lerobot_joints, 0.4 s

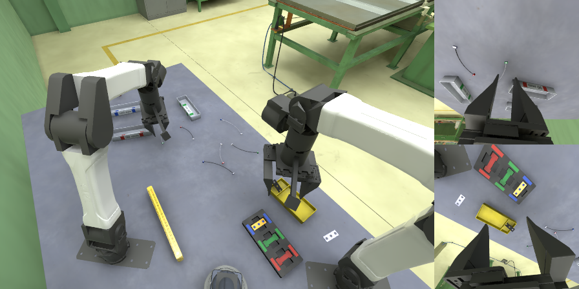R joints 42 -2 103 80 90 43, 207 -126 140, -1 -1 -100, 1 100 -1, 75. L joints 3 21 90 56 98 28, 438 281 69, 22 12 -97, -43 90 2, 30. Camera -83 9 642, 65 8 -76, 12 -99 0
{"right_j1.pos": 42.0, "right_j2.pos": -2.3, "right_j3.pos": 102.6, "right_j4.pos": 80.4, "right_j5.pos": 89.8, "right_j6.pos": 42.6, "right_grip.pos": 100, "left_j1.pos": 3.2, "left_j2.pos": 21.1, "left_j3.pos": 90.3, "left_j4.pos": 56.4, "left_j5.pos": 97.6, "left_j6.pos": 27.9, "left_grip.pos": 40}

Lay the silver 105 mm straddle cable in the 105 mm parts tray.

{"right_j1.pos": 41.6, "right_j2.pos": -3.5, "right_j3.pos": 104.1, "right_j4.pos": 80.6, "right_j5.pos": 89.8, "right_j6.pos": 42.6, "right_grip.pos": 100, "left_j1.pos": 3.2, "left_j2.pos": 21.7, "left_j3.pos": 96.7, "left_j4.pos": 49.2, "left_j5.pos": 99.7, "left_j6.pos": 35.4, "left_grip.pos": 40}
